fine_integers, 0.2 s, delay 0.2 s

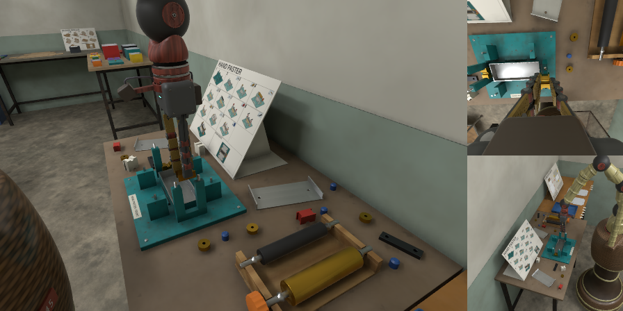R 406 225 151, 0 -1 -100, 39 -92 1, 20. Base. Camera 484 -253 433, 5 87 -49, 100 -7 -3
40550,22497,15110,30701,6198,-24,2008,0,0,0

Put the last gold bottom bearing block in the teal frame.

40647,22474,13579,30700,6198,-28,1026,26,-3,0
